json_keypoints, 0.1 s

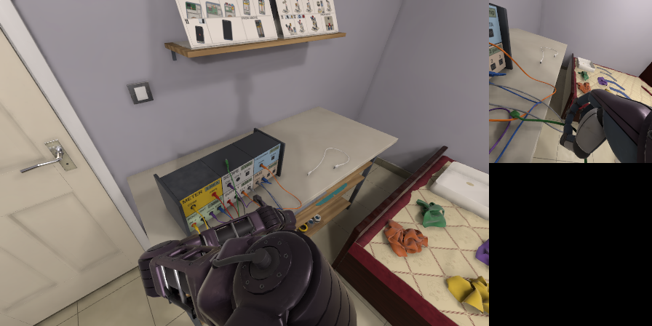R 136 -518 887, 25 -29 -93, -75 -66 0, 0, tips 15 29 90, 18 39 91, 6 37 54, -9 35 48, -18 35 44. Base. Head -66 39. Camera 85 -81 1502, 31 -71 -63, -92 -40 0
{"arm": {"points": [106.1, -483.8, 997.7, 143.4, -511.7, 886.7, 128.3, -524.8, 886.7], "thumb": [14.9, 28.8, 90.4], "index": [18.0, 39.4, 91.2], "middle": [5.7, 37.4, 54.5], "ring": [-8.7, 35.3, 47.9], "little": [-18.0, 34.6, 43.6]}, "base": [0.0, 0.0, 0.000], "head": [-1.159, 0.681]}

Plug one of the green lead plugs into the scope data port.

{"arm": {"points": [106.2, -494.7, 1048.0, 146.4, -523.4, 938.2, 131.8, -537.1, 938.2], "thumb": [15.2, 32.9, 88.4], "index": [17.0, 35.0, 87.9], "middle": [5.7, 36.9, 54.8], "ring": [-8.9, 35.5, 47.7], "little": [-17.6, 34.2, 43.8]}, "base": [-0.1, -0.2, 0.000]}
